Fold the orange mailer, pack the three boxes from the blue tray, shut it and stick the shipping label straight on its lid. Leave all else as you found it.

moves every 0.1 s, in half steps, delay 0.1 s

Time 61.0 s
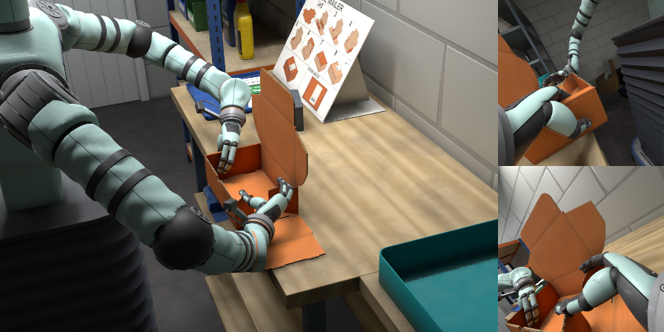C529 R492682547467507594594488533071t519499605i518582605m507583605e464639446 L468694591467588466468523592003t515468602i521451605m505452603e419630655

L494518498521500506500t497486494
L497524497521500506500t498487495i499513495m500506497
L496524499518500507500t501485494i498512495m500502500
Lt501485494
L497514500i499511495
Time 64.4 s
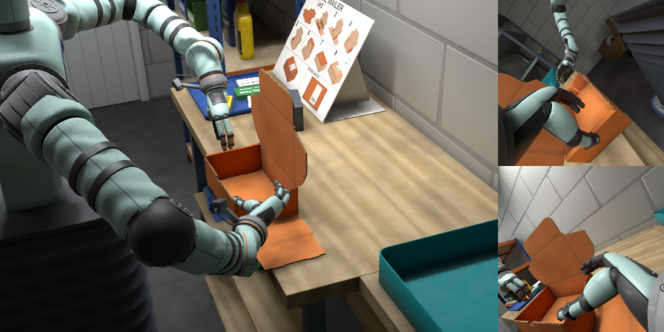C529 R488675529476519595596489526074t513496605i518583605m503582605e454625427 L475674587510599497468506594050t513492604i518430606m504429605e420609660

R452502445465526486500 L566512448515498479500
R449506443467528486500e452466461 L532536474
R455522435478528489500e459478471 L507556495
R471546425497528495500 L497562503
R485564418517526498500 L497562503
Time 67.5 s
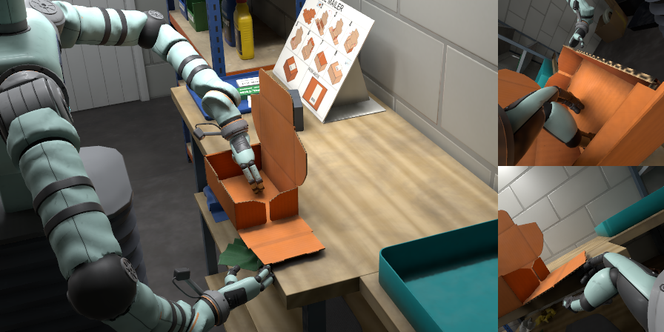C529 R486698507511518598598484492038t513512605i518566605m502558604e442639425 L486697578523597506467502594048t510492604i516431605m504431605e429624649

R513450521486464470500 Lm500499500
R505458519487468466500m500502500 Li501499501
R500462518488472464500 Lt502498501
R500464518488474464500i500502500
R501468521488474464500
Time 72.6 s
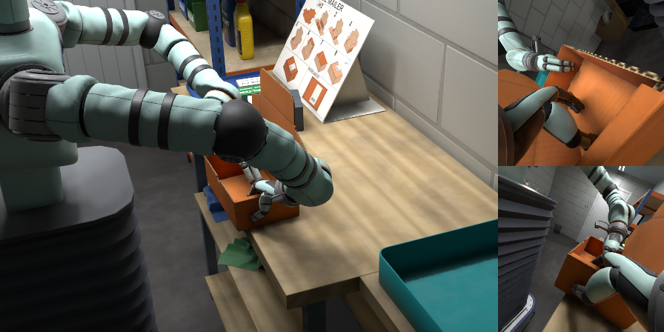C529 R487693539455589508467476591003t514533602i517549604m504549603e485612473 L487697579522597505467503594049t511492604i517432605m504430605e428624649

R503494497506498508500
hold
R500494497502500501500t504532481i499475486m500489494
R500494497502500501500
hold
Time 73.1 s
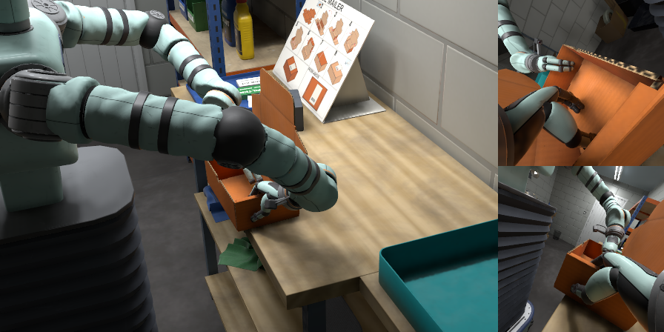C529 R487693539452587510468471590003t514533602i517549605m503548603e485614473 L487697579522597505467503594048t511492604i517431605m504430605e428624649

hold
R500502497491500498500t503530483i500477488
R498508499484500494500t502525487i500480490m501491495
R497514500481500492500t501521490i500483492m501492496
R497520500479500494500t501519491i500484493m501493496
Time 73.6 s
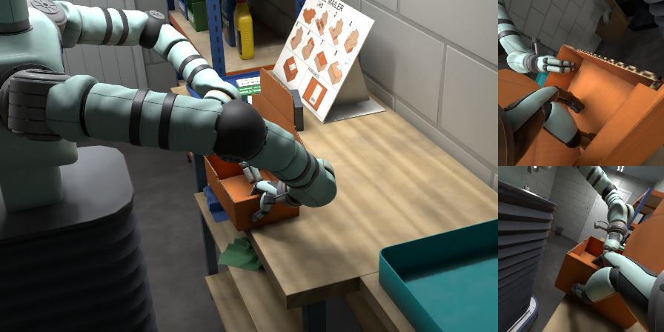C529 R487694539455589502467481592003t514533603i516549605m503549603e486611475 L487697579522597505467503594048t511492604i516431605m504430605e428624649

R496524499479500494500t500517493i500486494m501493497
R496528499479500494500t501517492m500496499
R497526497485500496500t501516493
Ri501487495
Rt500515494
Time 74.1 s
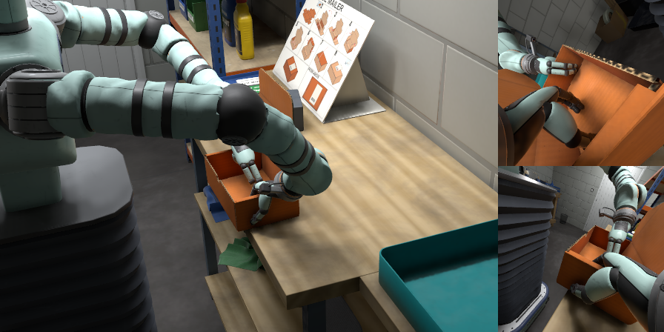C529 R487695539458590491467494594004t515533602i517549605m503549603e487607480 L486697579523597505467503594048t510492604i516431605m504430605e429624649

Ri500488495
hold
Rt499511496i499491497m500497499
Rt500504499i500497499m500499500
Rt500499500i501500500m500501500
Rt500499500i500501500m500501500
Rt500499500i500502500m500502500
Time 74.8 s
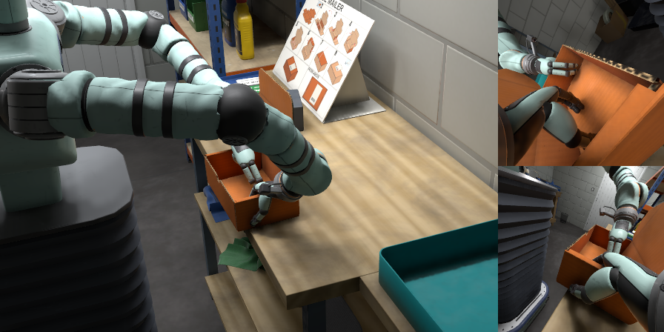C529 R487696539459591491466495594007t516531603i519550605m503550604e487608480 L486697579522597505467503594048t511492604i516431605m504430605e429624649

R497512495t500498500i500502500m500503500
Rt499494500i500507500m500506500
Rt498485501i500512500m500512501
Rt498481501i499516500m500517501
Rt498484501i499513500m500513501
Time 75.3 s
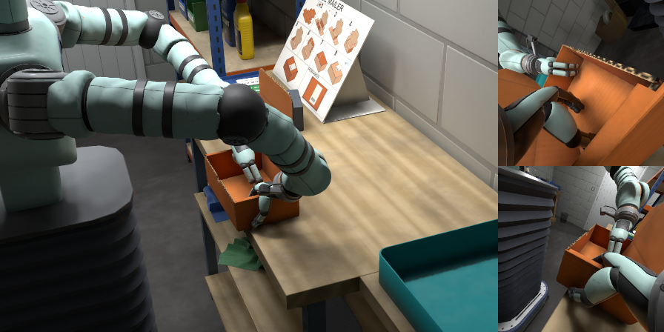C529 R487696539460591491466495594026t514521604i519560605m503560604e487608480 L486697579522597505467503594048t511492604i516431605m504430605e429624649

hold
hold
hold
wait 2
Rm500501500
R497506495502500501500
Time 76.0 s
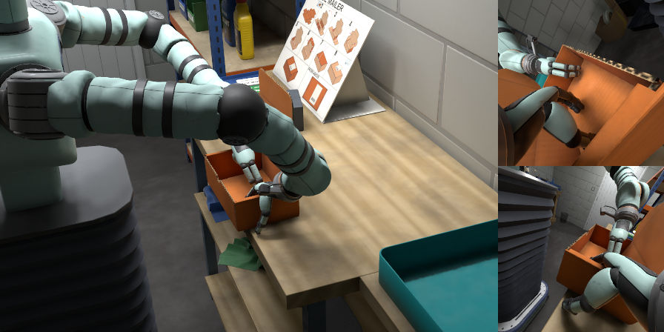C529 R487696539460591491466495594049t513508604i518570605m503570605e487608480 L486697579522597505467503594048t511492604i516431605m504430605e429624649

R495478493510502490500
R492446494519502480500
R495426493521502471500
R498424493517504467500
R501428496511504465500
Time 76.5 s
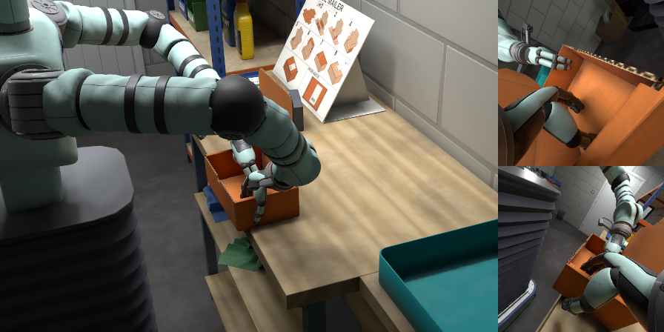C529 R486685538477597504466489593050t513508604i518570605m503570605e484594466 L487697579522597505467503594049t511492604i517432605m504430605e428624649

R504434495508506468500
R513448490515516494500 L497516500504500493500e490524497
R525460485526526522500 L497516497506498484500e476542501
R534468481533530532500 L498518496507498482500e470554502
R534470481535530536500 L500518497507498482500e469556500
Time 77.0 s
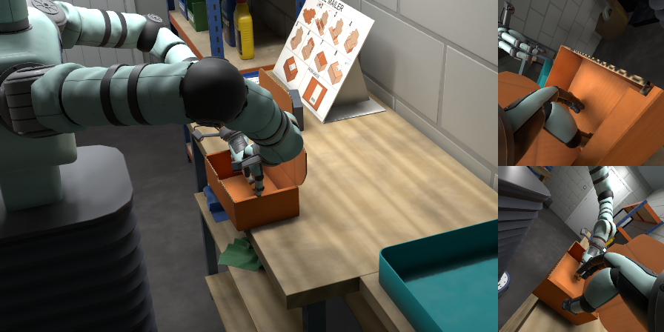C529 R490670536486597522481476595050t513508604i518570605m503570605e478592451 L486697578530595507467503594049t511493604i517432605m504430605e424630650

R531470481535530536500 Le480538496
R531470484535530536500 L502516501503498497500
R531470484535530536500
R531470484536532535500
R530470483536532535500
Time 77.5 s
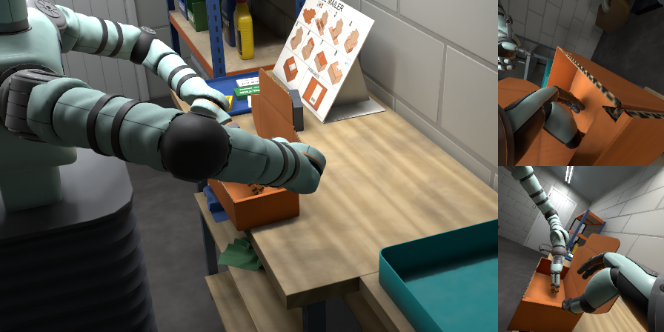C529 R498660533468576556520447583050t513508604i518570605m503570605e472604440 L486697578537592509467504594050t510494604i517434605m504430605e421634651

R530472483535532536500
R531470487535532536500
R533468494536530535500
R547460518530526530500e504522508
R557452547522520521500
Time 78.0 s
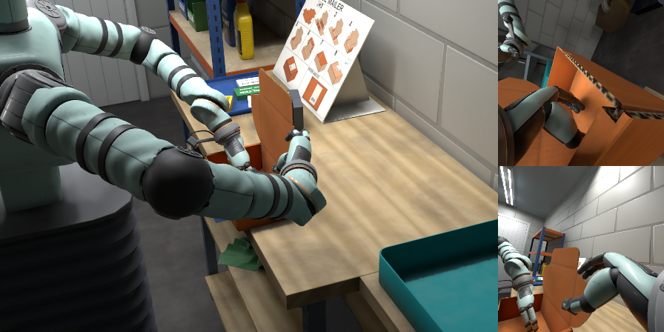C529 R506651531468543585558439553050t513508604i518570605m503570605e468611436 L486697578537592509467504594050t510494604i516434605m504430605e421634650

R538464573512510510500 L502516504
R509484590505504504500
R488496591
R478504580501502498500
R483504549506496484500
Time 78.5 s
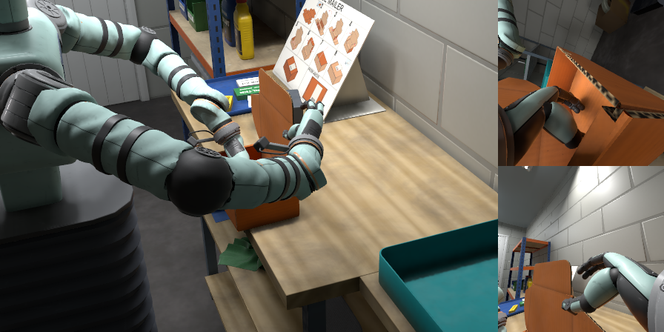C529 R510644552471535589565439545050t513508604i518570605m503570605e475618447 L486697578537592509467504594049t510494604i516434605m504430605e421634650

R493500515508492468500
R498500499509490461500
R500500497509490458500
R500500497509490458500
R498500499509490458500
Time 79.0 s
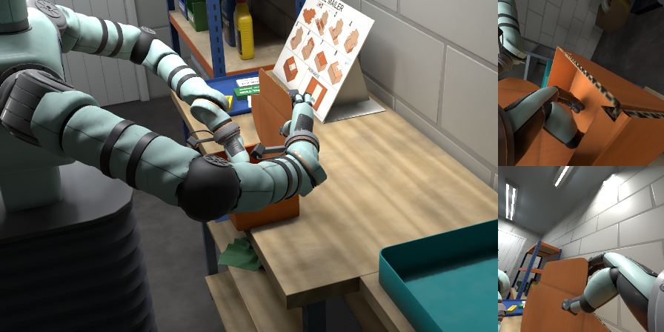C529 R509645556476537590538419544050t513508604i518570605m503570605e475623451 L486697578537592509467504594049t510494604i516434605m504430605e421634651

R494500498509490458500
R493500496509490458500
R491500495509490458500
R489502494507490459500
R489504494507490459500t497500500i500500501
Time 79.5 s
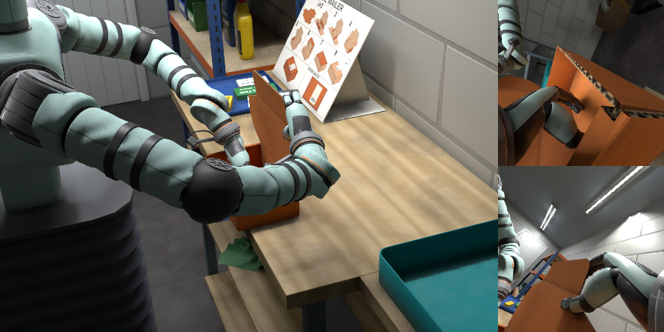C529 R507645555482538591499408538050t516508605i517571605m503570605e476625454 L486697578537592509467504594049t510494604i516434605m504430605e421634651

R492506494507490457500t495500500
R492510494506490455500t493499500
R492514494506490455500t491498499
R494520495506490455500t490497499i502496500
R494528495504492457500t490495499i502495500e505498509
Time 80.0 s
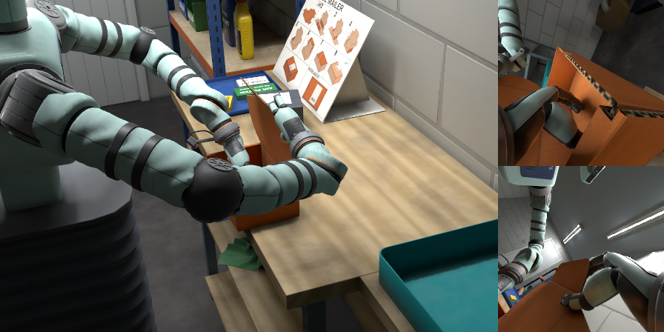C529 R503647553489537592459414530047t517513604i516574605m503570605e476626456 L486697578537592509467504594049t510493604i516433605m504430605e421634650

R497542495502496466500t490493499i502494500e502506510
R500554497501500477500t492492499i503492500
R504558501497506503500t493491499i503491500
R509552502498512524500t495491500i503490500
R509534502499510520500t496491500i501491500
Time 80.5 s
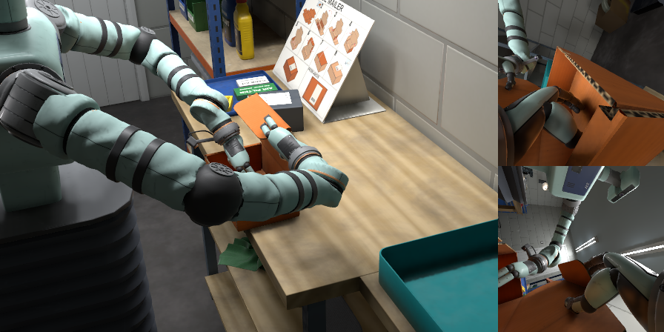C529 R503659552495537593447420529051t509509604i519573605m503573605e475632458 L486697578537592509467504594049t510493604i516433605m504430605e421634650

Rt499494500i500493500m501496500
Rt504507501i499494500m501498500
R503502503497500500500t505509500i499496500
Rt504509500
Rt502499500i499503500m500497500
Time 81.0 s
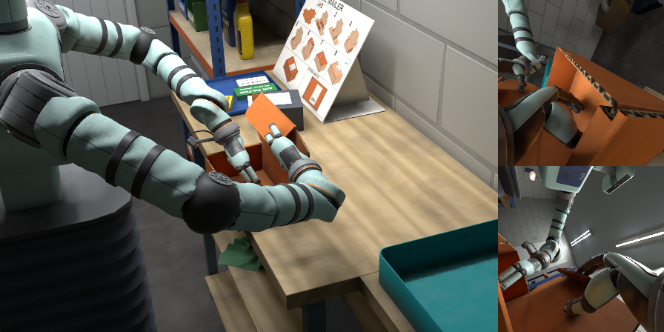C529 R503661553496537593452418531047t511511604i519568605m503574605e475633458 L486697578537592509467504594049t510493604i516433605m504430605e421634650

Rt501496500m500496500
Ri499503500
R502502501m500495500
Rm500494500
R502500494500500500500i500499500
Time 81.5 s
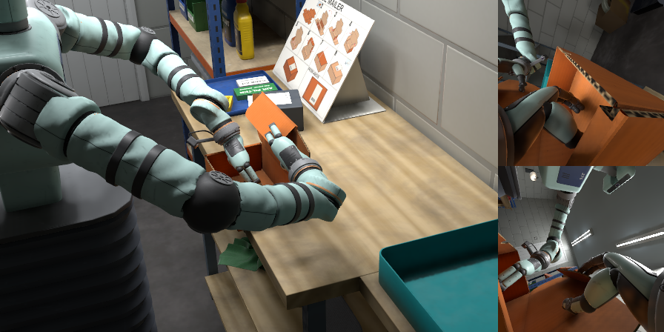C529 R503661553496537593452418531052t513509604i517572605m503574605e475633458 L486697578537592509467504594049t510493604i516433605m504430605e421634650

R507486469499496489500m501493500
R511472439501490477500m501492500
R518474419501492480500
R521484411500496490500m500496499 L504512501
R524492408500498497500m500500499 L507500498503500503500
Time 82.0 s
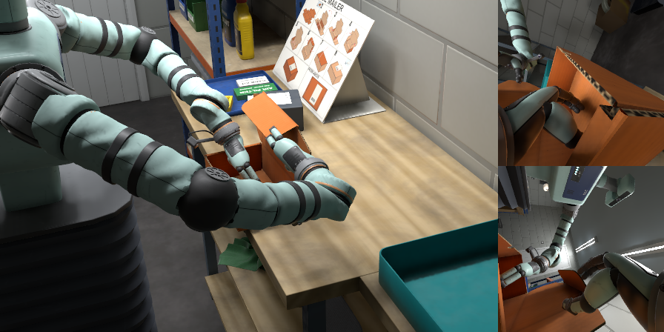C529 R506657539496537593440425528048t513508604i517571605m504567606e473627450 L486697578537592509467504594049t510493604i516433605m504430605e421634650

R523496412499500504500m500504500 L514486493503504503500e509502492
R518502447497508523500 L524486483504508501500e521498481
R513504485491516542500 L527492476503512500500t500500501i500498500m500499501
R510506500489520551500 L528496472503514500500
R509508502491520552500 L532498474503514500500t500501500
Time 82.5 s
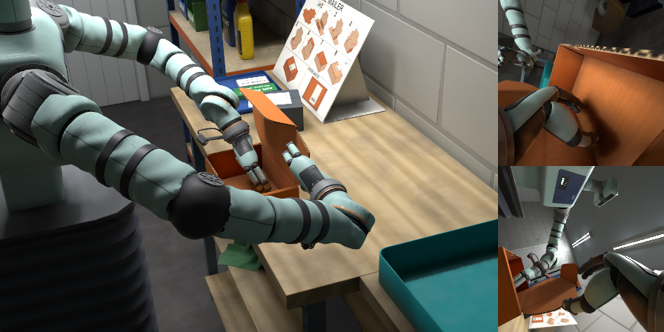C529 R512658524495540591459416535050t513508604i517571605m504570605e470625444 L493696574536593509474501596049t513492605i517430606m504430605e428632645

R512508502491520552500 L549498494502512501500
R513508503491522552500e496494489 L565498512502508501500
R513510503491522552500 L563496518501506498500
R512510502492522551500 L551496516500506497500
R512508502492520551500 L526496509498504499500
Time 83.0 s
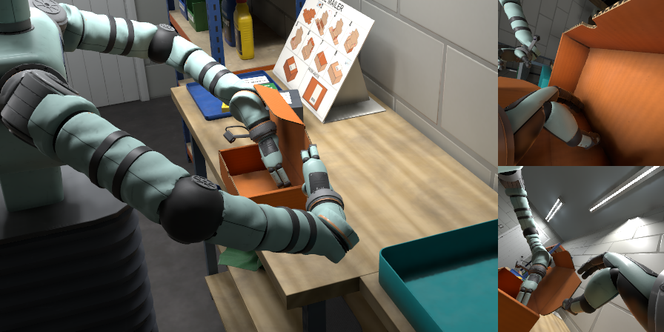C529 R516661525491545589512412546050t513508604i517571605m504570605e468624441 L508696574536593507483500599050t513492605i517429605m504429606e436630636

R512508502489520551500 L502494501
R510508503489522551500 L468486497500498500500
R510506503492522551500 L442478499499496504500
R510508503492520551500 L430480507496492507500
R513508503489520551500 L426490514495486512500e470486546
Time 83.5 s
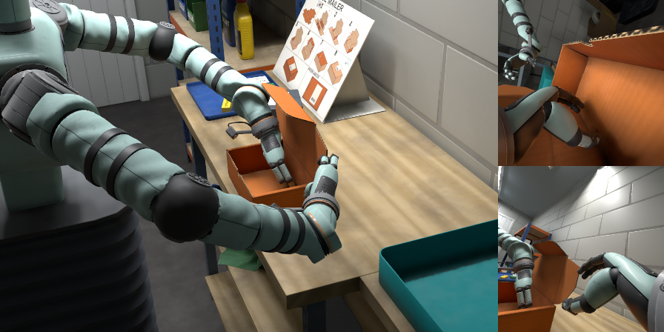C529 R519665525485546587561435545050t513508604i517571605m504570605e467620438 L502693574535594506482500598050t513492604i517429605m504429606e433627643

R513508503489520551500 L427494520494484513500
R513508503489522551500 L431498521494486513500
R512510502489522551500 L456510513
R512510502491520552500 L482522503499498504500
R514508501491520552500 L496522499
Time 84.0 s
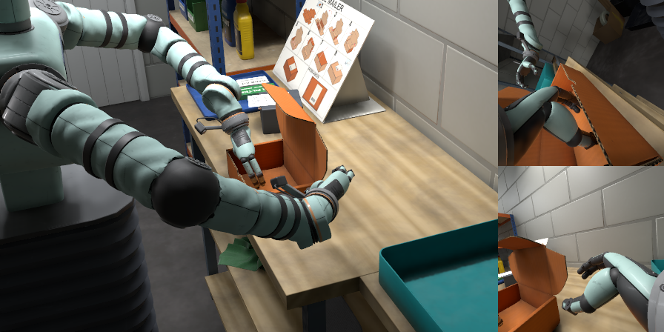C529 R523668525479546586591478534050t513508604i517571605m504570605e470612438 L487694578526596506471502596050t513492604i517429605m504429606e426628650

R514508501489520551500 L497518500
R512508502489520551500 L497514500
R512508502490518546500 L496516502
R507504501493512528500 L497516503i501499500
R503500503497504510500 Lt501499500
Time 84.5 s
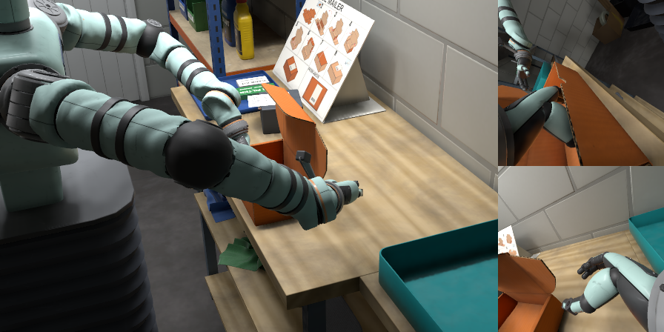C529 R527671526474542587596524517050t513508604i517571605m504570605e475602445 L486697578525597506471502596051t511493604i516430605m504429606e426630649

Lt502499500
Li502499500
R498498506 Lt502498501i503499501
R489502532 Lt502498501
R482508560500502500500
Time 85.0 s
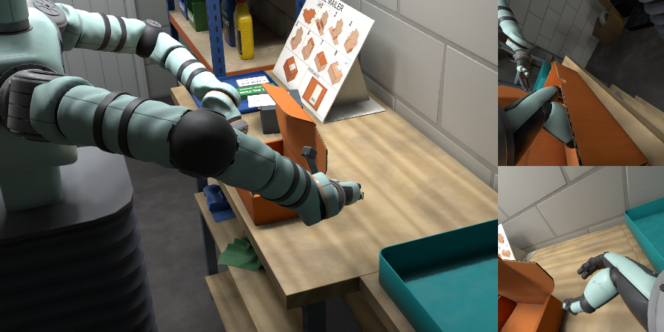C529 R527671527474542587595526516050t513508604i517571605m504570605e476602446 L487697578525597506471502596051t512493604i517430605m504429606e426629649

R479510573 Li503499500
R477508569500502500500 Lt502498500
R462506546 Li503499500
R444504524500502497500 Lt502498501
R436500515503506490500
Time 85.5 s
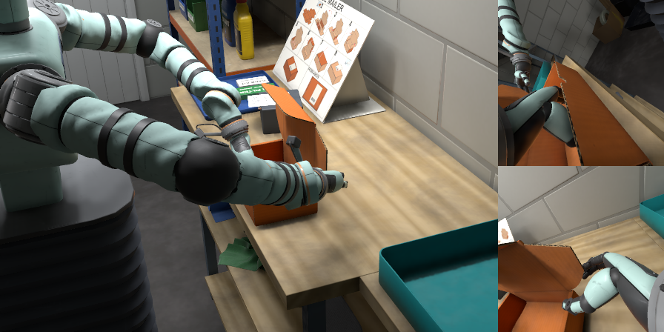C529 R518674543475542587595526515050t513508604i517571605m504570605e472620443 L487697578525597506471502596051t513492604i518429605m504429606e426629649

R439498512505510481500 Lt502497501
R449500515506514471500
R460502527506516464500m500495500
R471502536505516460500i501494500m500494499 Lt502496500i501497501
R477502543503516461500i502493500
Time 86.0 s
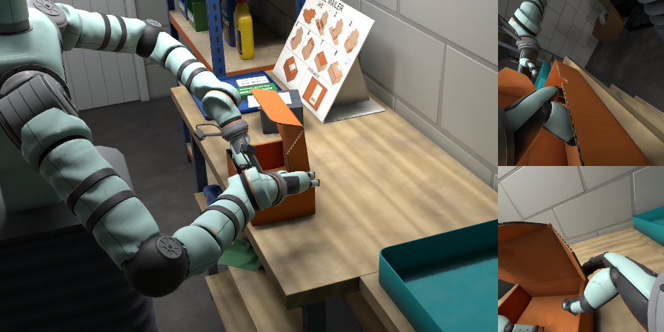C529 R506675546496544590600502503054t513508604i516577605m503573605e447655443 L487697577525597506471502596051t513493605i519431605m504429606e426629649

R485502553501522467500i502490500m500496499 Li501497501
R495498560497528472500i502488500m500499500 Lt502495500
R509498562495530475500i502490500m500501500 Lt502494499
R520500555495528478500i502495501m500502501e449546616 Li502496500
R514498537497518485500e472524575 Li502496500
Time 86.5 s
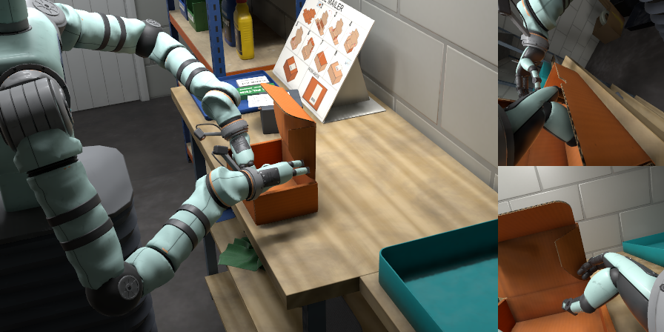C529 R507675558531543585594474479047t513508604i518565605m503569605e427676470 L487697578526597505471502596050t513492604i517430606m504429606e426629649

R504498517499506494500i501501501
Ri499504500
Ri499505499m500502500 Li503498500
Lt502496501
Ri499505500m500502500
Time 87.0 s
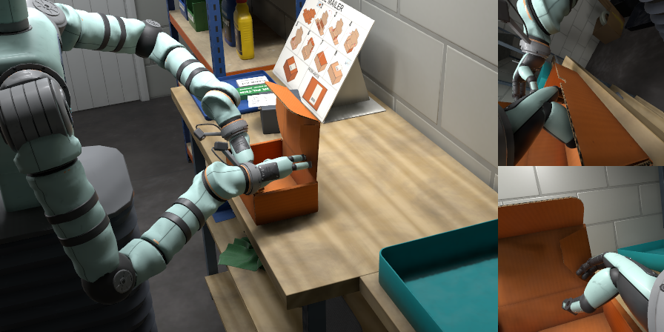C529 R509676560537542583592470474048t513508604i518567605m503570605e426677473 L487697578526597505471503596050t513492604i517429605m504429606e425630649

hold
Ri500504501m500502501
R501498498i500504500m500500501 L501498498500500500500
Ri500504500
Rm500499500 L501500498
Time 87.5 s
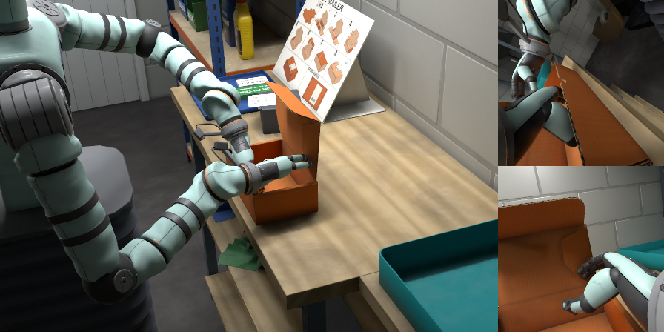C529 R509676561537542583592470474051t513508604i517571605m503571606e426677473 L487697578525597506470502595049t514490605i519427605m504429606e426629649

Lt500501500i500501500
hold
Ri501501500 Li499502500
Ri501500500 Lt500502500i499502500
L497502500i499503500
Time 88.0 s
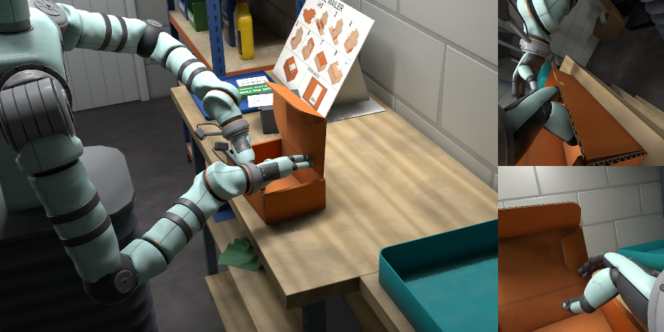C529 R509676560537542583592470474051t513508604i517572605m503571606e426677473 L487697578525597506471502596049t513490605i519428605m504429606e426629649

R499498502i501499500 L497510500t500502500
L496516499500502500500t500502500
Ri500499500 L496516502t500502500
Ri500499500
L497516503
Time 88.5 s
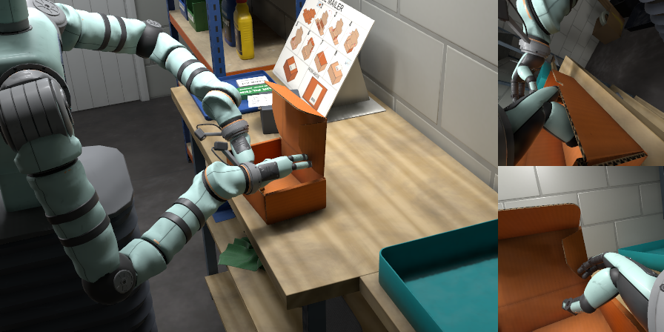C529 R509675560537542583592470474050t513508604i518572605m503571606e426677473 L487697578525597505471502596049t512491604i517429605m504429606e426630649

R502498501i500499500
Ri500499500 Lt502502501i501501501
hold
R491496492500496503500i500499500
R464488462498480512500 Lt503503500
R441482439493464515500 Li502501500
R444480439480458502500
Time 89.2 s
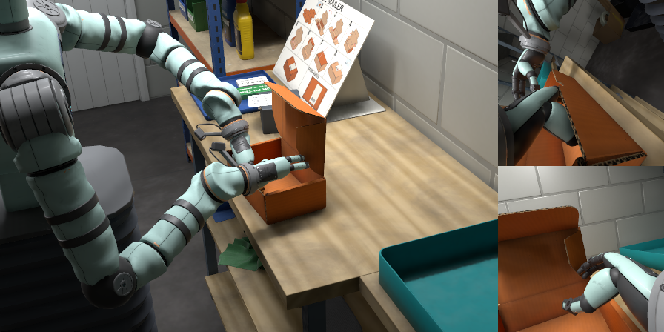C529 R503674555527545585595474484050t513508604i518570605m503571606e430672457 L487697578525597505471502596049t512491605i517429606m504429606e426630649

R459480449470458489500
R473482460468458482500e577390400
R480484474470458480500 Lt504503500
R486486486469458477500 Li502500500
R491490498471458476500 L498502506
